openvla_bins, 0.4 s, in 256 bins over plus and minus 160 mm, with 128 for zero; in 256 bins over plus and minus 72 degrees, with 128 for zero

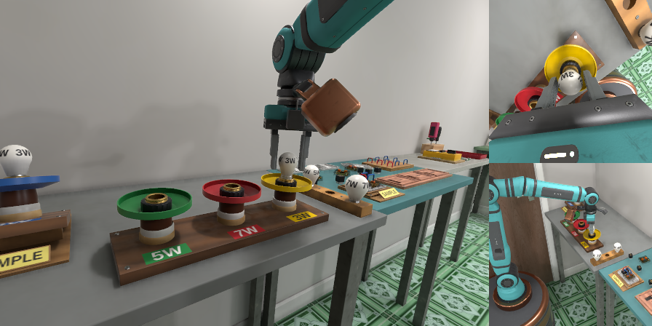R 92 2 522, -5 98 21, 100 5 3, 49. Camera 978, 5 -98 -21

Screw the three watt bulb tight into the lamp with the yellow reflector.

128 128 128 129 121 126 80
